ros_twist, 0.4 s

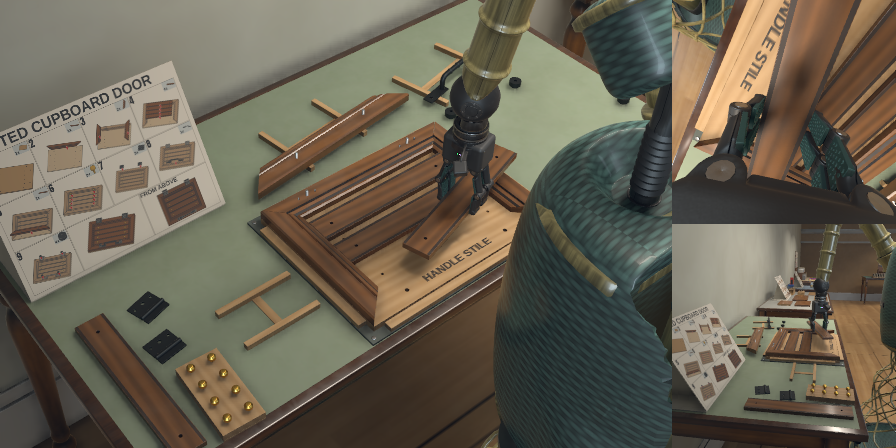R 489 -148 88, 0 -1 -100, 96 29 0, 56. Base. Camera -434 892 1361, 56 -44 -70, -62 -79 1

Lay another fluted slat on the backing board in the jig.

twist: {linear: {x: -0.024, y: 0.148, z: -0.032}, angular: {x: 0.00, y: 0.01, z: -0.63}}
gripper: {position: 0.044}
cmd_vel: {linear: {x: 0.000, y: 0.000}, angular: {z: 0.000}}
